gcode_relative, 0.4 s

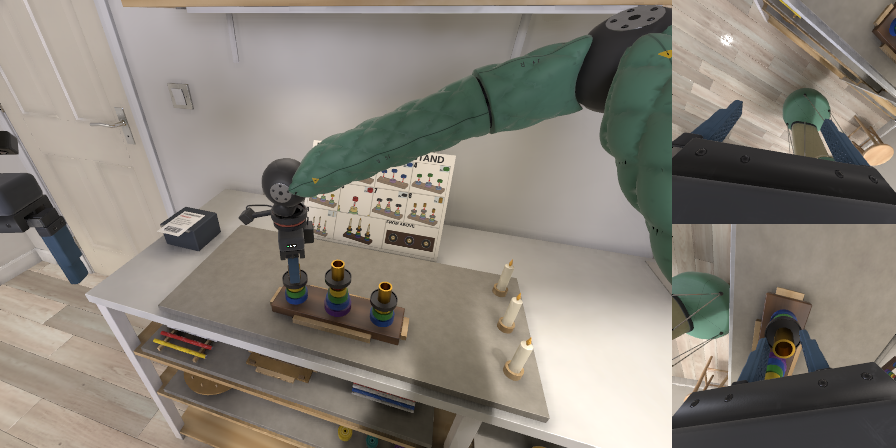R 670 71 125, 0 0 -100, 99 12 0, 43. L 447 364 326, 0 0 -100, 0 -100 0, 110. Camera 150 1 585, 83 -3 -55, -4 -100 0

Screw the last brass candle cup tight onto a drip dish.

T1 G91 G1 X-0.2 Y0.3 Z0.3 A0.1 B0.1 C29.0 S42.7
